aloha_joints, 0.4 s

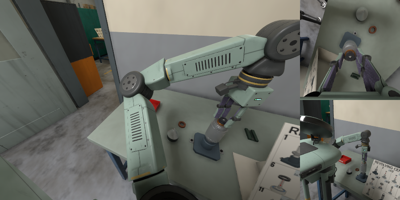R joints -43 108 55 112 57 113 160, 568 -109 203, 0 0 -100, 88 47 0, 35. Torso joints 600. Base. Camera 234 36 481, 71 33 -62, 42 -91 0
[-0.746, 1.892, 0.958, 1.948, 1.001, 1.976, 2.799, 0.29, 0.600, 0.000, 0.000, 0.000]

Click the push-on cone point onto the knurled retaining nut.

[-0.833, 1.970, 0.920, 1.895, 0.928, 1.991, 2.587, 0.66, 0.600, 0.000, 0.000, 0.000]
